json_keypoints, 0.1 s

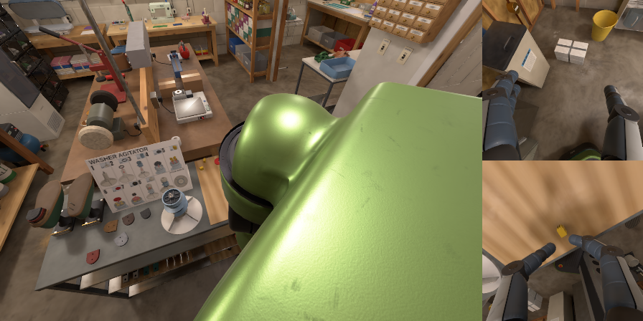R 238 -482 81, 0 0 -100, -96 -27 0, 48, tips 0 -19 145, 12 18 146, -12 73 147. L 223 659 120, 24 63 -74, 83 -52 -18, 126, tips 0 75 145, 12 -74 147, -12 -74 147. Base. Head -66 50. Camera 63 -70 909, 26 -59 -76, -91 -41 0
{"right": {"points": [238.6, -482.6, 200.8, 270.7, -473.5, 80.7, 205.6, -491.4, 80.9], "thumb": [0.0, -19.2, 145.4], "index": [11.5, 17.6, 146.0], "middle": [-11.5, 73.3, 146.6]}, "left": {"points": [194.9, 583.3, 208.7, 284.4, 620.9, 107.1, 162.5, 697.2, 133.1], "thumb": [0.0, 75.2, 145.4], "index": [11.5, -74.1, 146.5], "middle": [-11.5, -74.1, 146.5]}, "base": [0.0, 0.0, 0.000], "head": [-1.148, 0.871]}

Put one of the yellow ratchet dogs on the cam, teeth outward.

{"right": {"points": [239.2, -482.4, 175.0, 271.1, -473.0, 54.9, 206.3, -491.4, 55.2], "thumb": [0.0, -19.1, 145.4], "index": [11.5, 17.5, 146.1], "middle": [-11.5, 73.6, 146.5]}, "left": {"points": [194.9, 583.2, 208.7, 284.4, 620.8, 107.2, 162.5, 697.1, 133.1]}, "base": [-0.1, 0.0, 0.000]}
